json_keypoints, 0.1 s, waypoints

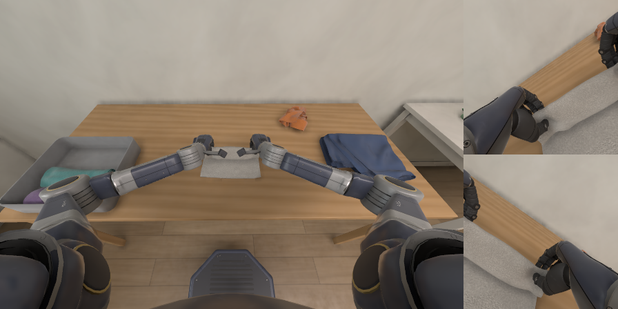R 579 -101 863, 28 10 -95, 96 2 29, 9, tips 17 38 123, 21 61 125, 4 61 125, -13 57 122, -28 58 109. L 575 98 863, 28 -10 -95, -96 2 -29, 12, tips 16 -36 123, 21 -63 125, 4 -64 125, -12 -58 122, -28 -59 109. Base. Head 0 52. Camera 110 0 1422, 62 0 -79, 0 -100 0
{"right": {"points": [545.0, -112.5, 977.0, 565.2, -100.8, 858.5, 592.6, -100.2, 866.6], "thumb": [16.8, 37.6, 123.0], "index": [20.9, 61.2, 125.1], "middle": [3.7, 61.1, 125.3], "ring": [-12.8, 57.0, 121.6], "little": [-27.8, 58.4, 109.5]}, "left": {"points": [540.7, 109.1, 977.0, 559.2, 98.0, 857.9, 590.2, 97.3, 867.2], "thumb": [16.4, -35.9, 122.7], "index": [21.2, -63.1, 125.4], "middle": [3.9, -63.5, 125.2], "ring": [-12.5, -58.4, 122.0], "little": [-27.6, -59.4, 109.4]}, "base": [0.0, 0.0, 0.000], "head": [-0.002, 0.902]}

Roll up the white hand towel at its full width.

{"right": {"points": [521.2, -113.0, 975.6, 559.4, -100.5, 862.1, 578.1, -100.3, 870.2], "thumb": [16.7, 49.8, 118.9], "index": [20.8, 52.1, 122.1], "middle": [4.6, 56.0, 123.2], "ring": [-12.8, 55.3, 122.0], "little": [-27.8, 57.7, 109.5]}, "left": {"points": [519.1, 110.2, 975.2, 557.5, 98.1, 861.7, 576.2, 97.9, 869.9], "thumb": [17.1, -48.0, 118.6], "index": [20.8, -54.2, 122.4], "middle": [3.8, -60.2, 123.4], "ring": [-12.4, -57.2, 121.6], "little": [-27.5, -60.3, 109.5]}, "base": [0.4, 0.0, 0.000], "head": [0.000, 0.902]}
